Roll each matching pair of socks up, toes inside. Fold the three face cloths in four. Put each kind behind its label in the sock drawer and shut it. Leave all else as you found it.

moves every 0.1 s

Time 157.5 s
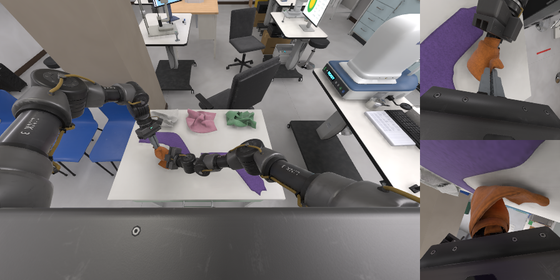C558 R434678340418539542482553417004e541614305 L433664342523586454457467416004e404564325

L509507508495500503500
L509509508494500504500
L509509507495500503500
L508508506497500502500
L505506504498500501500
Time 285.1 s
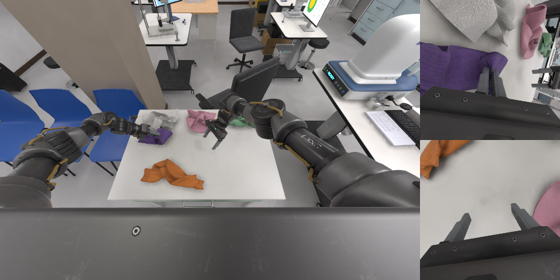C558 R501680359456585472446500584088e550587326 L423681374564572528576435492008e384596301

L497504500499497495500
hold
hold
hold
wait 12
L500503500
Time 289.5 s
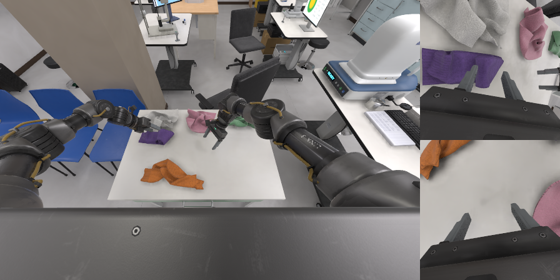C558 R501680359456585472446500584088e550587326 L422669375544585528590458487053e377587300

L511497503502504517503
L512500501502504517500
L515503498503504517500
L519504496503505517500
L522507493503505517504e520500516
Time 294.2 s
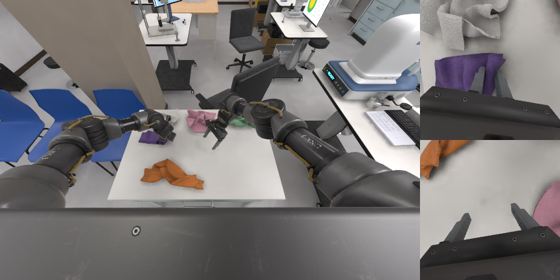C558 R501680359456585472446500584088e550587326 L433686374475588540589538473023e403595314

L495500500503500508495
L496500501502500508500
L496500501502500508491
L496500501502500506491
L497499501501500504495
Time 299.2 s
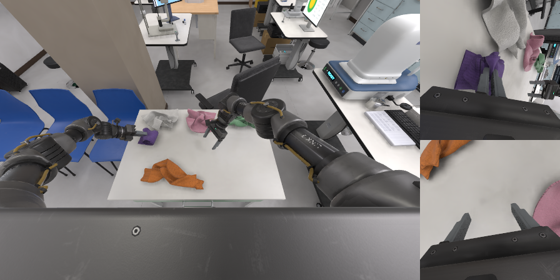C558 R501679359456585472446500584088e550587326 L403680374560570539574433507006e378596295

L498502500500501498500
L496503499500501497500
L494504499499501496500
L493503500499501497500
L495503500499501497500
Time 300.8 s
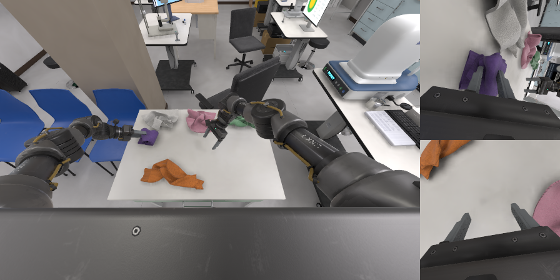C558 R501680359456585472446500584088e550587326 L401680373566566536569428506030e385596301

L500489498
L497489497
L496488496
L493489495
L491489494500500500503
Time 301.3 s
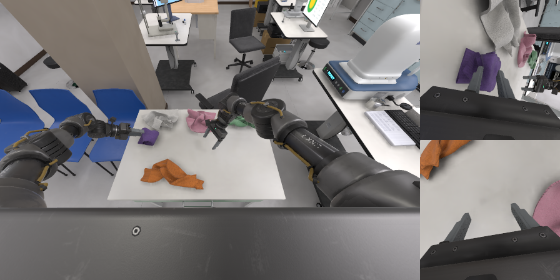C558 R501680359456585472446500584088e550587326 L400675372565566537569428506030e378593297

L490491495
L491493496
L495496497
hold
hold
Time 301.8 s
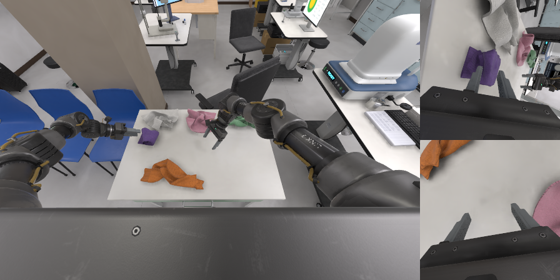C558 R501680359456585472446500584088e550587326 L396672370565566537569428506033e375592295

hold
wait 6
L500496494499501503500
L500491487499502507503
L499486478498502512500
L499483470497503516506
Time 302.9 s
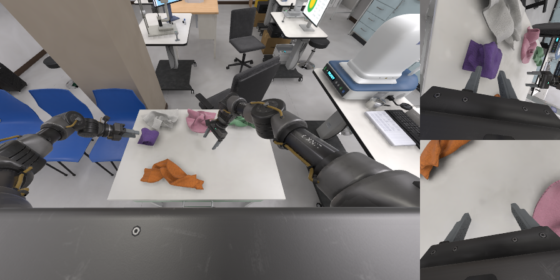C558 R501680359456585471446500584088e550587326 L396669364558574534577437506039e368590287

L499484465496503517500
L501488463496504518500
L502495463496504517500
L503500461496504516503
L506503459496504516500
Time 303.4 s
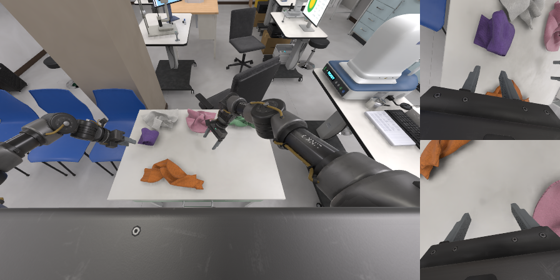C558 R501680359456585471446500584088e550587326 L396665348537589526592460505042e357583273

L509504457496504515500
L514506456496504515500
L518509456496503515500
L522513454496503515500
L523515454496503515503
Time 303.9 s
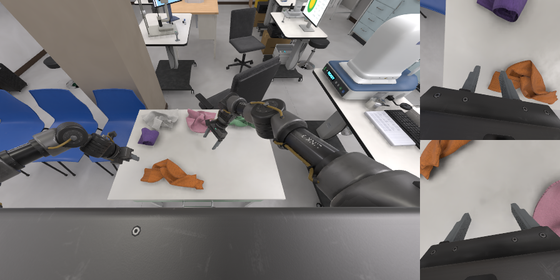C558 R501680359456585472446500584088e550587326 L405669324511598518599489501042e356583270

L521514461496503512500
L516512471497502509500
L509507484499501505500
L504503493499501502500
L500500499
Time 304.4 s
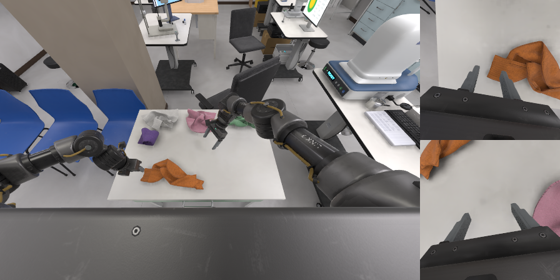C558 R501679359456585472446500584088e550587326 L411673314501599514600500498045e360589273

hold
hold
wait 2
L502504500
L504509499499500499497
L506514499497500498500
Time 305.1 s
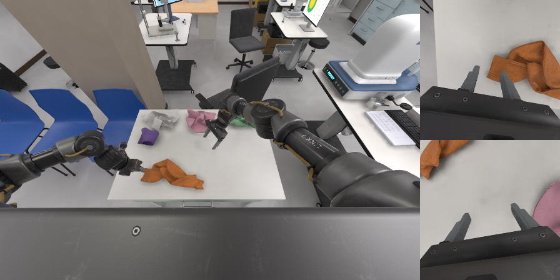C558 R501679359456585472446500584088e550587326 L411674314501599514600499498045e360590273

L507517499497500497500
L507520499497500497500
L505520499498500498500
L503517500
L502512500
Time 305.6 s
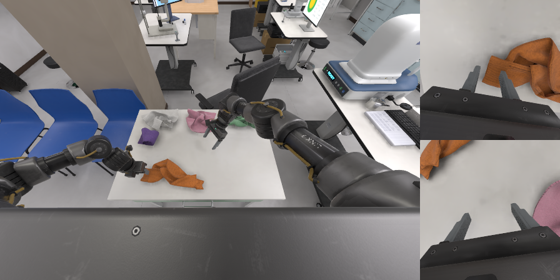C558 R501680359456585472446500584088e550587326 L414684313505599509600495498042e363595273

L501507500
L500502500500500500500
hold
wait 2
L500500500
L500502500
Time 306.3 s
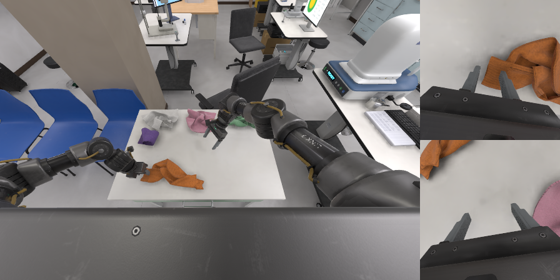C558 R501680359456585472446500584088e550587326 L414686313505599509600495498042e364596273

L500504500
L501505499
L501505500
L500505500
L500505500
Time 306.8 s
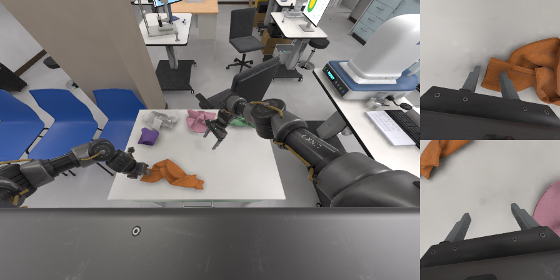C558 R501679359456585472446500584088e550587326 L414688314505599509600495498042e364597273

L500504499
L500504499
L500500500
hold
L500500500
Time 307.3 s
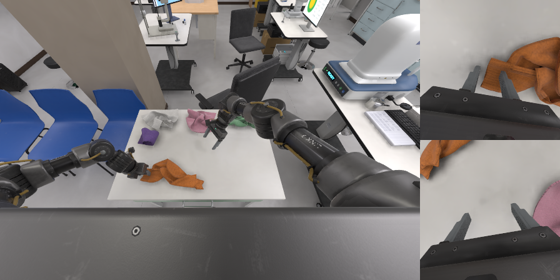C558 R501680359456585472446500584088e550587326 L414688314505599509600495498042e364597273

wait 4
L500501500
L500501500500500500493
L501501499
L503501499500500500486
L504501500
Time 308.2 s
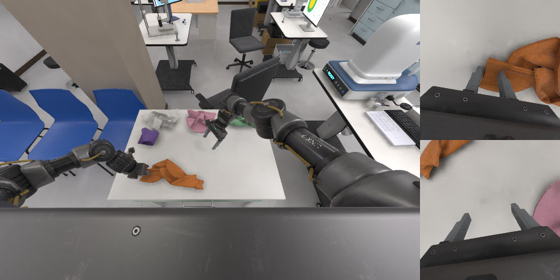C558 R501679359456585472446500584088e550587326 L415689313505599509600495498028e364598273

L503501500500500500493
L503501500
L503502500500500501493
L504502500
L503501499500500500494
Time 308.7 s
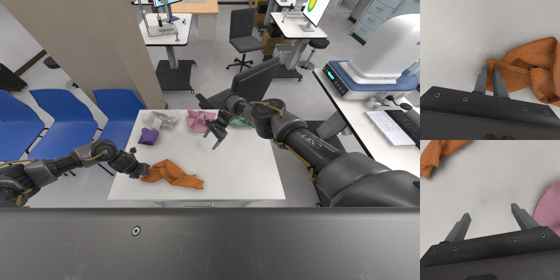C558 R501679359456585472446500584088e550587326 L416688314505599509600495498014e365598274

L504502499
L503502499499500500495
L503502500
L503502500
hold
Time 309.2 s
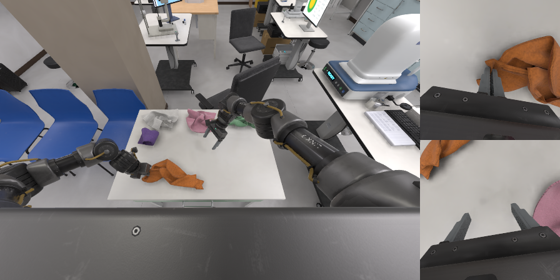C558 R501679359456585472446500584088e550587326 L418688314505599509600495498004e366599274

hold
hold
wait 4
R504499500 L502493500501500499500
R508498500501500501494 L504484500502500496500
R513495500502500502500 L507472501502500494500
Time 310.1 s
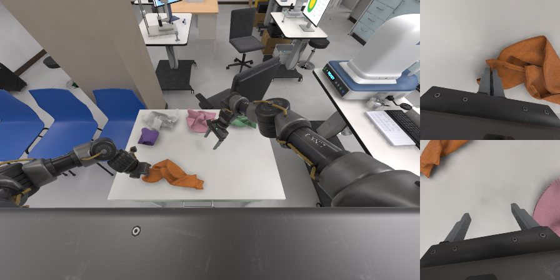C558 R502679359455585472446499584088e554586326 L419686313507599510600493498004e365598273

R517494498503500502491 L509464502503499492500
R520493498503501502500 L512459504503499491500
R521493497502501503497 L513459504503499490500
R521493496502502503500 L515460504502500490500
R521494495501503503500 L516462505502500489500
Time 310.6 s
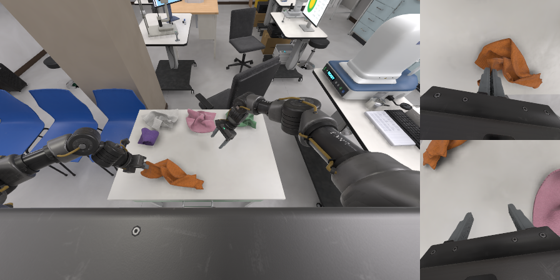C558 R511676358452584476447493585076e574586328 L424667315522596515598478498004e359589271

R522494495501504503500 L519462507501499489500
R522494494501503504495 L521462508501499489500
R522494493502503503500 L522462508502499489500
R522494493502503503500 L523462508502499489500
R520494493502504503500 L523462509502500489500
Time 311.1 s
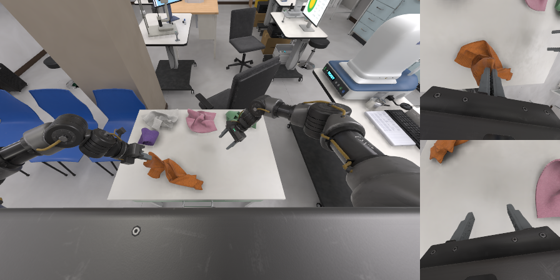C558 R523673355446582482453488587071e594587324 L435646319540590519591459499004e357583272

R519494493501504504496 L522462509502500489500
R518495492500504503500 L521464510501500489500
R517494493500503503500 L521463510501501490500
R517494492500504503500 L522463511501501490500
R516494492500504504496 L522462512501501490500e502491511
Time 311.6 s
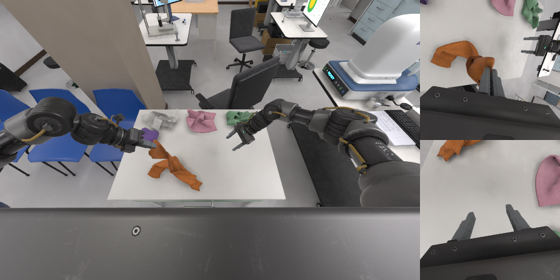C558 R531670352441580487459485590067e608587318 L445629324554582521584446497003e357579277

R516495492500504503500 L522463513501501490500e503491512
R514494493500504503497 L522464514502501490500
R513494493500504503500 L522465514502501490500
R512495492499504503500 L522465515501501490500
R511495493499503503500 L522466515500501490500
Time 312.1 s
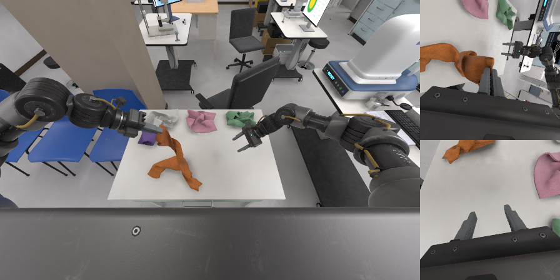C558 R538668348436577491466483593060e619588312 L455612331567571521574433494003e360576283

R510496494500503503496 L522466516500502490500
R509497494500503504500 L523467517500502490500
R508497493499503503497 L523467518500502491500
R507496494499503503500 L523468518500502491500
R506496494499503503500 L522468519499503491500
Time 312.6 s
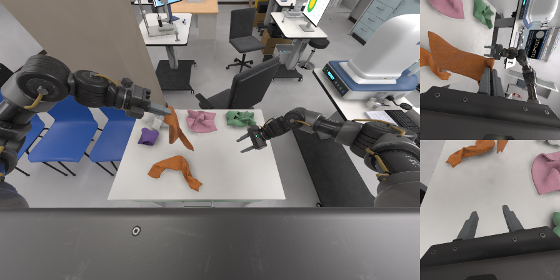C558 R542666345432573493472483594053e626588306 L467595339578560519562422492003e366575293

R506498494499503503500 L522469521499503490500
R505498495499503503497 L522470521500503490500
R504498496499503503500 L519476518500502492500
L514483513500501495500
R501499498500501501500 L507490507500500497500
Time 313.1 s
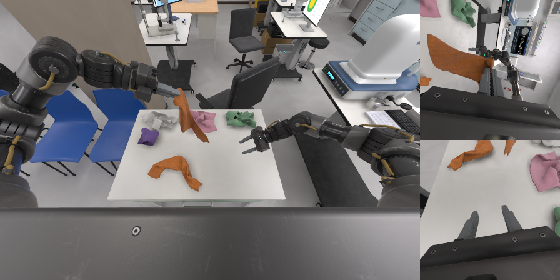C558 R545665343428570496478483596050e630589302 L477582349586548515550414490003e373575302

hold
hold
hold
L500500500
L501500500
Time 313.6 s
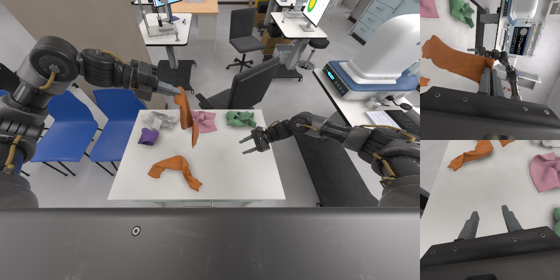C558 R545665343428570496478483596050e631589301 L477581349587548515549413490003e374575303

hold
hold
hold
hold
hold
